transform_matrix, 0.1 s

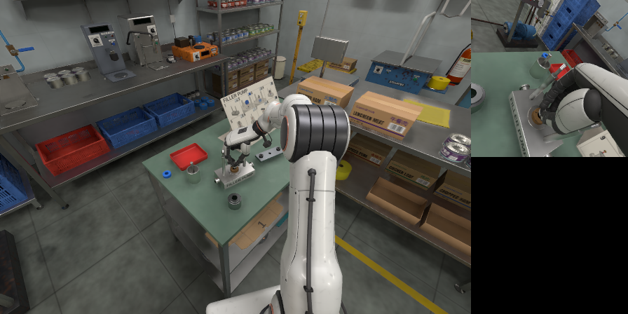R 684 -13 97, 2 6 -100, 42 91 6, 3, tips 21 57 176, 34 80 177, 8 83 177, -14 59 80, -31 59 73. Base. Head -13 42. Camera 24 138 743, 72 -16 -67, -22 -98 0
matrix: -0.908 0.419 0.022 0.684 0.419 0.906 0.058 -0.013 0.004 0.062 -0.998 0.097; gripper: 0.003; thumb: 0.021 0.057 0.176; index: 0.034 0.080 0.177; middle: 0.008 0.083 0.177; ring: -0.014 0.059 0.080; little: -0.031 0.059 0.073
base: 0.000 0.000 0.000
head: -0.221 0.737

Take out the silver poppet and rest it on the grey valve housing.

matrix: -0.908 0.419 0.021 0.684 0.419 0.906 0.058 -0.013 0.006 0.062 -0.998 0.132; gripper: 0.000; thumb: 0.022 0.066 0.173; index: 0.033 0.076 0.176; middle: 0.008 0.078 0.176; ring: -0.015 0.060 0.079; little: -0.030 0.059 0.072
head: -0.223 0.736
